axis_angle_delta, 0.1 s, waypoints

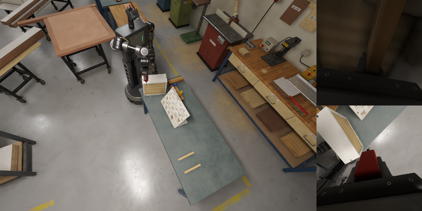R 595 -296 517, -1 1 -100, 60 -80 -1, 42. L 552 -81 140, 79 -62 -1, 62 79 0, 16. Base. Camera 1291 -880 1575, -31 36 -88, 71 70 4

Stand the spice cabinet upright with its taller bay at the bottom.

right position: 0.9 -0.4 0.3; rotation: -0.04 0.06 -1.00 1.9; gripper: 3.2
left position: 0.1 0.0 0.0; rotation: -0.51 -0.69 0.50 0.7; gripper: 0.0
base: -0.1 0.0 -0.1
